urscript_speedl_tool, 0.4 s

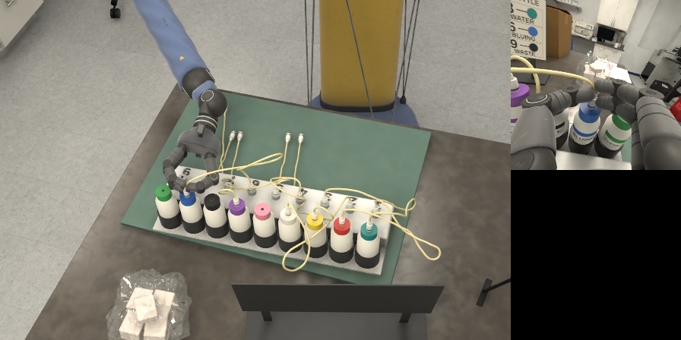R -290 1368 1089, -26 18 -95, -96 -18 23, 0, tips 0 -13 157, 15 6 160, -15 10 160. Base. Camera 1548, -6 77 64, 100 8 0

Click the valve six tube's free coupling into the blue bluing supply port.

speedl(in_tool([0.005, 0.001, -0.003, 0.00, 0.00, 0.00]), a=5)
rq_move(242)
set_thumb([0.000, -0.044, 0.018])
set_index([0.000, 0.046, 0.013])
set_middle([0.000, 0.049, 0.012])
set_base([0.000, 0.000, 0.000])
